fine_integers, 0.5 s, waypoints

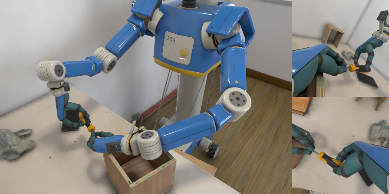R 643 -100 860, -56 46 -69, 67 -24 -71, 22, tips 15 27 124, 23 63 125, 6 65 124. L 670 1 859, -28 -88 -38, -95 31 -2, 0, tips 16 -38 125, 24 -50 125, 7 -53 125. Base. Camera 1004 483 1443, -64 -49 -59, -61 79 0
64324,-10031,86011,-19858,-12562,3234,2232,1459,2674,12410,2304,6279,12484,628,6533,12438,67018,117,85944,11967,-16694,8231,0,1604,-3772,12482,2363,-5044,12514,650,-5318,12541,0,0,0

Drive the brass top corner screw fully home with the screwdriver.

64468,-9816,85983,-23246,-16336,-1564,3701,1460,1737,12403,2314,7247,12494,638,7441,12467,66858,50,85247,11816,-16335,8290,21,1610,-4597,12264,2305,-4889,12433,655,-4898,12422,17,15,2
